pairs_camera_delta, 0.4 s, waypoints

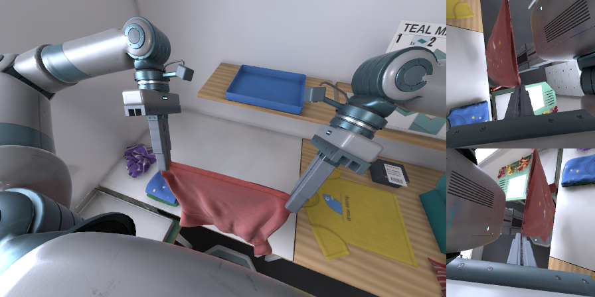R 142 112 331, -42 85 33, 26 -24 94, 3. L -141 39 391, 4 97 24, -26 24 -93, 3. Base. Head 18 52. Camera 1593, 0 -61 -79

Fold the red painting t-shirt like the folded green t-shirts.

R: position x=-5 y=+28 z=+15 rotation rx=-1.0 ry=+0.0 rz=+0.0 grip=-3 | L: position x=-4 y=+27 z=+15 rotation rx=-0.8 ry=+0.0 rz=+0.0 grip=-3 | base forward=+0 left=+0 turn_left=+0.0
